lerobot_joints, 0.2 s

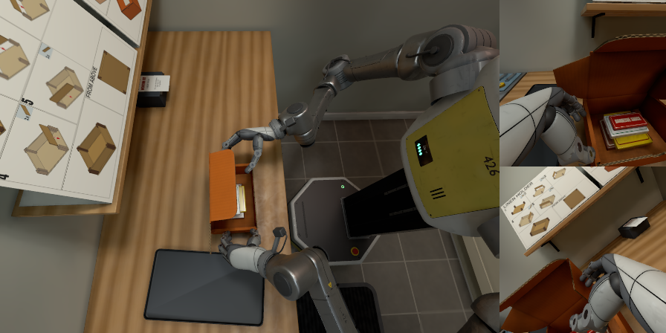R joints 14 38 -45 124 -17 -47 138, 582 -88 165, 46 83 -31, 86 -50 -6, 63, tips 12 12 134, 25 93 135, 6 90 135, -11 89 131. L joints 31 49 -52 126 24 -66 97, 576 114 96, 2 -53 -85, -98 -18 9, 57, tips 13 -14 134, 25 -88 135, 6 -87 135, -11 -88 131. Torso joints 788. Base. Camera 570 160 814, -4 -34 -94, -100 4 3
{"right_j1.pos": 13.5, "right_j2.pos": 38.5, "right_j3.pos": -45.5, "right_j4.pos": 124.4, "right_j5.pos": -17.0, "right_j6.pos": -46.5, "right_j7.pos": 137.6, "right_grip.pos": 61, "right_thumb_x.pos": 12.3, "right_thumb_y.pos": 12.0, "right_thumb_z.pos": 134.0, "right_index_x.pos": 24.7, "right_index_y.pos": 93.3, "right_index_z.pos": 135.2, "right_middle_x.pos": 6.4, "right_middle_y.pos": 89.8, "right_middle_z.pos": 135.3, "right_ring_x.pos": -11.2, "right_ring_y.pos": 89.3, "right_ring_z.pos": 130.7, "left_j1.pos": 30.8, "left_j2.pos": 48.8, "left_j3.pos": -51.8, "left_j4.pos": 125.8, "left_j5.pos": 24.3, "left_j6.pos": -65.6, "left_j7.pos": 96.7, "left_grip.pos": 55, "left_thumb_x.pos": 12.6, "left_thumb_y.pos": -14.4, "left_thumb_z.pos": 134.1, "left_index_x.pos": 24.9, "left_index_y.pos": -87.8, "left_index_z.pos": 135.4, "left_middle_x.pos": 6.4, "left_middle_y.pos": -87.3, "left_middle_z.pos": 135.4, "left_ring_x.pos": -11.0, "left_ring_y.pos": -88.3, "left_ring_z.pos": 131.4, "t1.pos": 787.9, "forward.pos": 0.0, "left.pos": 0.0, "turn_left.pos": 0.0}

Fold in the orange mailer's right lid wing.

{"right_j1.pos": 16.8, "right_j2.pos": 34.5, "right_j3.pos": -47.6, "right_j4.pos": 121.6, "right_j5.pos": -17.3, "right_j6.pos": -48.5, "right_j7.pos": 137.1, "right_grip.pos": 59, "right_thumb_x.pos": 12.6, "right_thumb_y.pos": 11.9, "right_thumb_z.pos": 134.0, "right_index_x.pos": 24.8, "right_index_y.pos": 88.7, "right_index_z.pos": 135.2, "right_middle_x.pos": 6.4, "right_middle_y.pos": 89.5, "right_middle_z.pos": 135.3, "right_ring_x.pos": -11.2, "right_ring_y.pos": 91.0, "right_ring_z.pos": 131.3, "left_j1.pos": 30.1, "left_j2.pos": 47.8, "left_j3.pos": -52.7, "left_j4.pos": 125.0, "left_j5.pos": 22.2, "left_j6.pos": -65.6, "left_j7.pos": 96.8, "left_grip.pos": 59, "left_thumb_x.pos": 12.5, "left_thumb_y.pos": -11.6, "left_thumb_z.pos": 134.5, "left_index_x.pos": 25.5, "left_index_y.pos": -90.0, "left_index_z.pos": 135.7, "left_middle_x.pos": 6.4, "left_middle_y.pos": -87.1, "left_middle_z.pos": 135.3, "left_ring_x.pos": -11.0, "left_ring_y.pos": -88.1, "left_ring_z.pos": 131.4, "t1.pos": 786.8, "forward.pos": -0.1, "left.pos": 0.1, "turn_left.pos": 0.0}
